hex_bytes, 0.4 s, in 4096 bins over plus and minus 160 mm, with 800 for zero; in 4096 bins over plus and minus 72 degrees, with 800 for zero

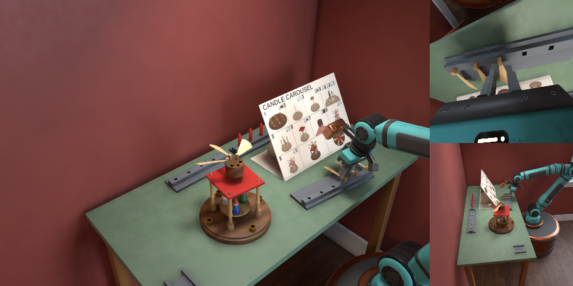R 429 892 1119, -16 95 26, -86 0 -52, 22. Camera 961, -2 56 83, 100 4 0

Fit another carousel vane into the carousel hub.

8378068BD81381D809CD3
